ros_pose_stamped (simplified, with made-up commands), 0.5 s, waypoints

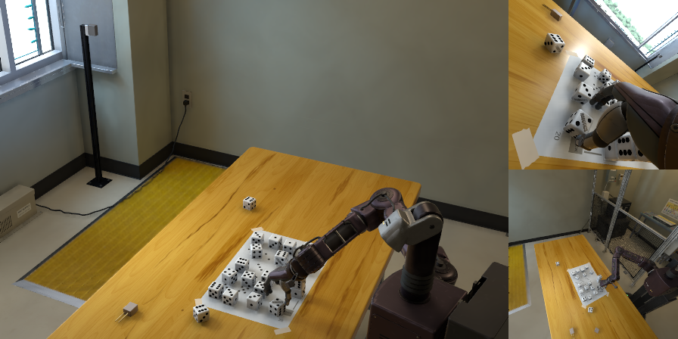R 501 -142 59, 1 0 -100, 100 -7 1, 56, tips 12 5 105, 20 73 106, 5 74 105, -8 34 55, -18 32 50. Base. Camera -345 1080 1261, 54 -70 -47, -78 -62 2
pose: {position: {x: 0.5012, y: -0.1424, z: 0.0595}, orientation: {x: 0.732, y: 0.682, z: 0.004, w: 0.002}}
gripper: {position: 0.0555}
thumb: {thumb_x: 0.0125, thumb_y: 0.0053, thumb_z: 0.1046}
index: {index_x: 0.0199, index_y: 0.0733, index_z: 0.1055}
middle: {middle_x: 0.0049, middle_y: 0.0736, middle_z: 0.1054}
ring: {ring_x: -0.0085, ring_y: 0.0343, ring_z: 0.0552}
little: {little_x: -0.0181, little_y: 0.0324, little_z: 0.0504}
base: {forward: 0.0000, left: 0.0000, turn_left: 0.000}

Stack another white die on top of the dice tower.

pose: {position: {x: 0.5003, y: -0.1439, z: 0.0380}, orientation: {x: 0.735, y: 0.679, z: 0.000, w: 0.003}}
gripper: {position: 0.0454}
thumb: {thumb_x: 0.0125, thumb_y: 0.0103, thumb_z: 0.1045}
index: {index_x: 0.0199, index_y: 0.0693, index_z: 0.1055}
middle: {middle_x: 0.0049, middle_y: 0.0676, middle_z: 0.1054}
ring: {ring_x: -0.0085, ring_y: 0.0343, ring_z: 0.0553}
little: {little_x: -0.0179, little_y: 0.0323, little_z: 0.0504}
